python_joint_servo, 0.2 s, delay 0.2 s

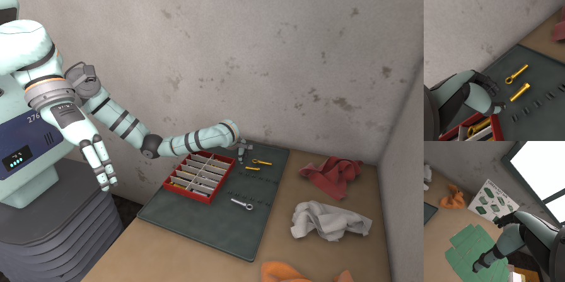R joints 140 57 -97 115 -119 109 -107, 438 -98 1183, 0 0 -100, 89 -45 0, 81, tips 13 -10 103, 18 89 104, 3 90 105. L joints 42 13 14 78 12 -124 120, 569 409 851, 14 2 -99, 0 -100 -2, 23, tips 13 -22 104, 20 -57 105, 5 -57 105. Torso joints 243. Camera 734 -326 1439, -30 77 -56, 94 34 -4
right.servo_j([2.437, 0.997, -1.686, 2.008, -2.070, 1.895, -1.868])
right.gripper.move(0.081)
right.move_thumb(0.013, -0.010, 0.103)
right.move_index(0.018, 0.089, 0.104)
right.move_middle(0.003, 0.090, 0.105)
left.servo_j([0.733, 0.227, 0.239, 1.369, 0.204, -2.171, 2.100])
left.gripper.move(0.023)
left.move_thumb(0.013, -0.022, 0.104)
left.move_index(0.020, -0.057, 0.105)
left.move_middle(0.005, -0.057, 0.105)
torso.move(0.243)

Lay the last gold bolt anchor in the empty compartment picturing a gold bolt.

right.servo_j([2.440, 0.999, -1.684, 2.012, -2.068, 1.897, -1.866])
left.servo_j([0.920, 0.259, 0.260, 0.994, 0.172, -2.141, 2.125])
left.move_thumb(0.013, -0.021, 0.104)
left.move_middle(0.006, -0.057, 0.105)
